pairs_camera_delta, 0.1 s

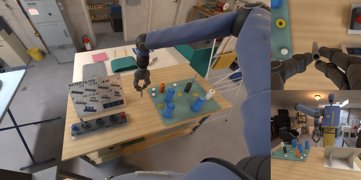R 47 -18 878, 1 66 75, -97 18 -15, 5, tips 0 -16 176, 15 14 178, -15 9 177. Head -9 48. Camera 878, 0 -67 -74

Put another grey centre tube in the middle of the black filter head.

position x=-52 y=+22 z=-17 rotation rx=-0.3 ry=-0.2 rz=+0.1 grip=-5 thumb thumb_x=+0 thumb_y=+4 thumb_z=-1 index index_x=+0 index_y=-5 index_z=-2 middle middle_x=+0 middle_y=+0 middle_z=+0 | head pan=+0.1 tilt=-0.1
